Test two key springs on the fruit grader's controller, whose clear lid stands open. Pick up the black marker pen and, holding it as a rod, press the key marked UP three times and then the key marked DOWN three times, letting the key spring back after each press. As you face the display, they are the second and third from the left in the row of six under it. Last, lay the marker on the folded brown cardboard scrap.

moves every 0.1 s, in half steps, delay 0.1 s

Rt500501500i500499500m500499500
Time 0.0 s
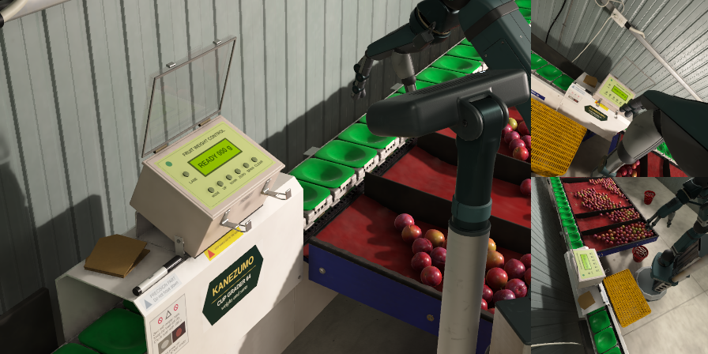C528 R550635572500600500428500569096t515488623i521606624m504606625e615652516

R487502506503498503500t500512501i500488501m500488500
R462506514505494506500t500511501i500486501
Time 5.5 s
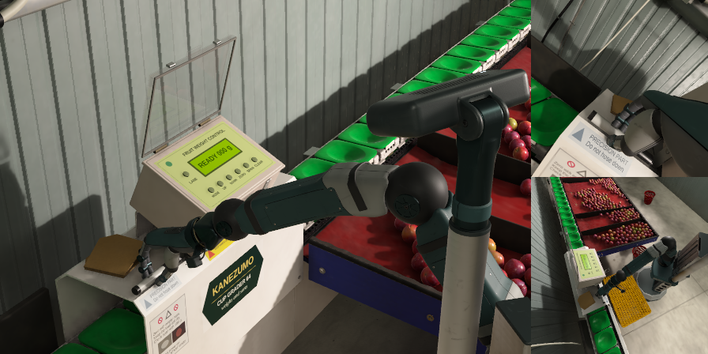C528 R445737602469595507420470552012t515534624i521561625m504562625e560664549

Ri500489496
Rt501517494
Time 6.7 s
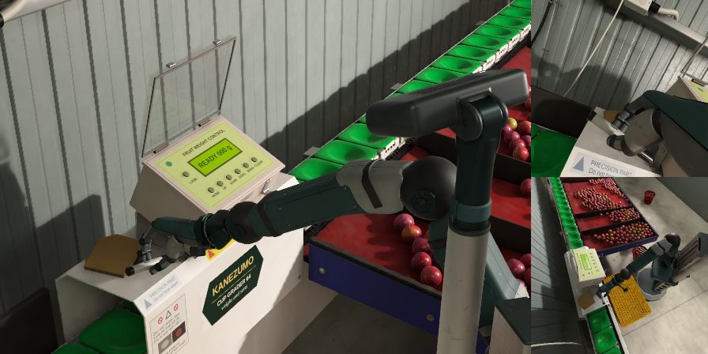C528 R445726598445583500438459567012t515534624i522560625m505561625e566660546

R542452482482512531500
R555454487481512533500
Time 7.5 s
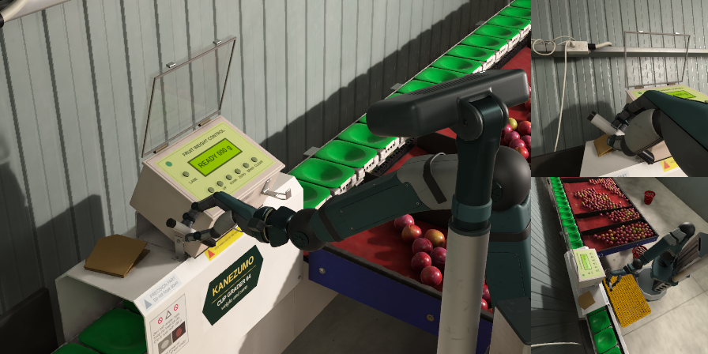C528 R467706594412548496473459587012t515534624i522560625m505561625e588651535

R556454528486512533500t503517494m500494498
R549456535488512535500
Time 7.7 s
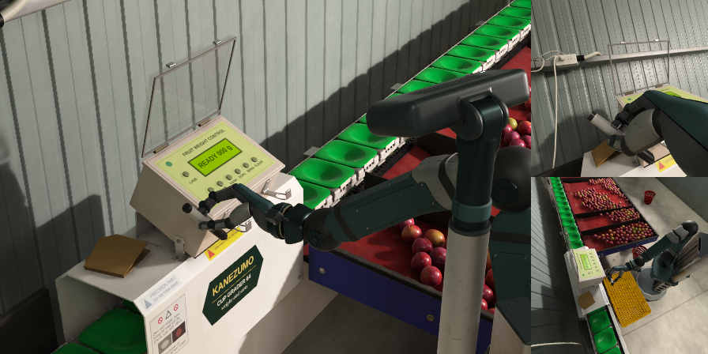C528 R472702596409540497480461590012t515534624i522560625m505561625e593650533

R541456541489510536500
R535458546490510538500
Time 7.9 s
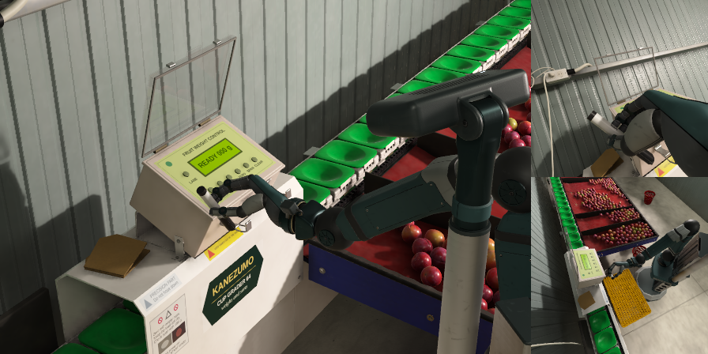C528 R478695600403525500490464593012t516534624i522560625m505561625e595650532

R529464554492508536500
R524468561492508536500
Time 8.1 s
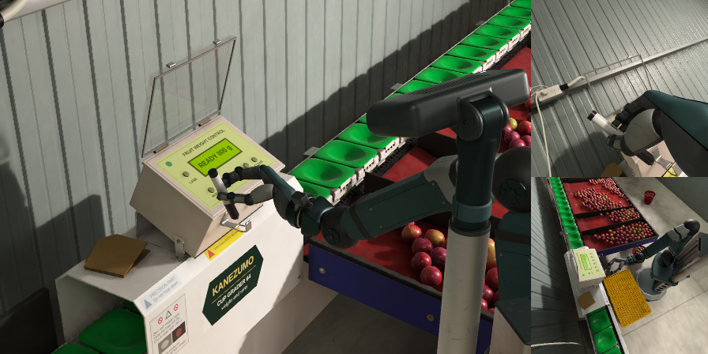C528 R482690604401512503498467594012t516534624i522560625m504561625e595650533

R520472565493506538500
R517478568494504539500
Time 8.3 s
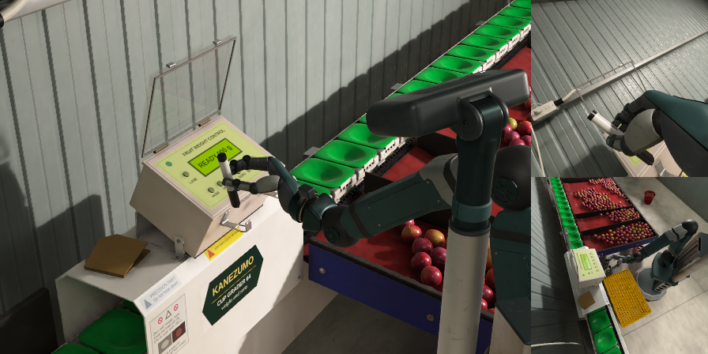C528 R484686610400499505505470595012t516534624i522560625m504561625e593651535

R511488567497502540500
R507494563499500538500
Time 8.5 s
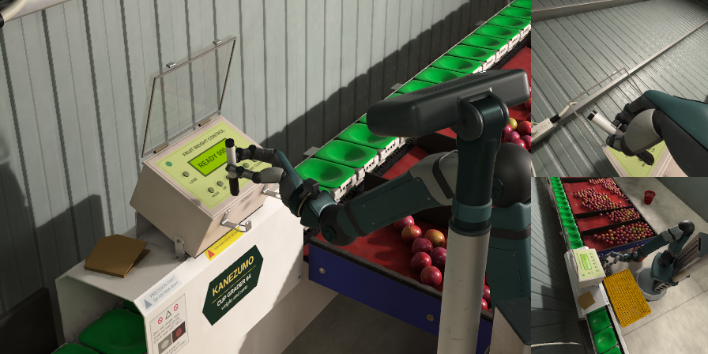C528 R486683617401485507511473596012t516534624i522560625m504561625e589652539

R503498553499498535500
R503502540499494533500
